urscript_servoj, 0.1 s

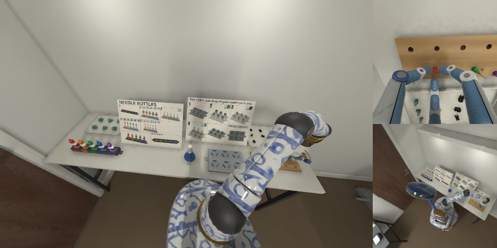R joints 56 54 -24 72 23 60 -122, 262 -537 820, 1 2 -100, 78 63 2, 22, tips 0 -19 147, 17 10 147, -17 9 146. Torso joints 483. Base. Camera 18 134 1507, 67 -14 -73, -20 -98 0
servoj([0.9841, 0.9488, -0.4132, 1.2509, 0.4041, 1.0386, -2.1368])
rq_move(215)
set_thumb([0.000, -0.019, 0.147])
set_index([0.017, 0.010, 0.147])
set_middle([-0.017, 0.009, 0.146])
set_torso([0.483])
set_base([0.000, 0.000, 0.0000])

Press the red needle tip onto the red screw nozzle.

servoj([0.9874, 0.9619, -0.4075, 1.2554, 0.4072, 1.0191, -2.1395])
rq_move(216)
set_index([0.017, 0.010, 0.146])
set_middle([-0.017, 0.010, 0.146])
set_base([0.000, 0.000, -0.0001])
